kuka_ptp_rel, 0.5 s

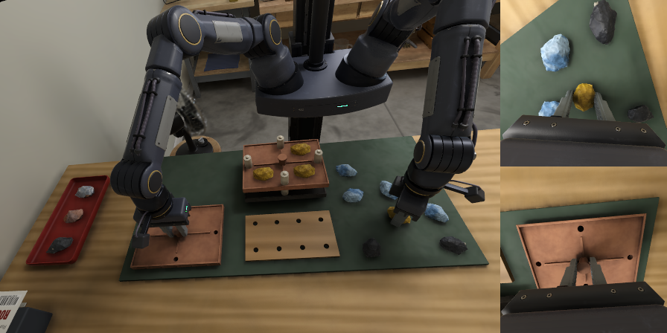R joints 24 57 3 52 -23 65 -15, 595 -443 41, 0 0 -100, 1 -100 0, 23. L joints -19 61 -19 75 -5 49 69, 571 112 22, 0 0 -100, 83 -56 0, 40. Torso joints 534. Base. Camera 875 -195 615, -64 -8 -77, 0 99 -11

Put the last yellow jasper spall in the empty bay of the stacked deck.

R: PTP_REL {A1 -1.07, A2 -5.83, A3 0.18, A4 2.25, A5 0.50, A6 3.73, A7 -0.14}
R: GRIP(0.3)
L: PTP_REL {A1 -5.95, A2 -6.33, A3 1.36, A4 3.52, A5 -2.04, A6 4.50, A7 3.70}
L: GRIP(30.0)
